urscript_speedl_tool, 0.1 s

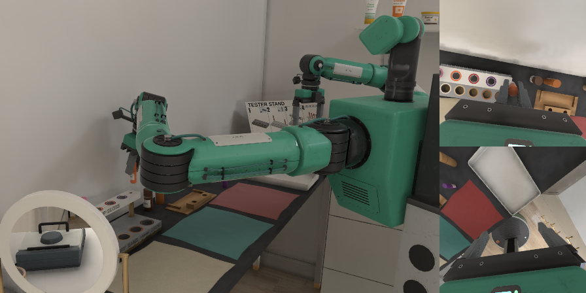R 336 301 1518, 0 100 0, 83 0 56, 110. L -248 394 1176, -31 94 16, 45 0 89, 18. Base. Camera 567, 1 26 97, 100 -3 0

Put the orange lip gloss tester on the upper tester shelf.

speedl(in_tool([0.000, 0.000, 0.000, 0.00, 0.00, 0.00]), a=5) # right
rq_move(0) # right
speedl(in_tool([-0.008, -0.233, -0.004, 0.00, 0.00, 0.00]), a=5) # left
rq_move(255) # left
set_base([0.000, 0.000, 0.00])
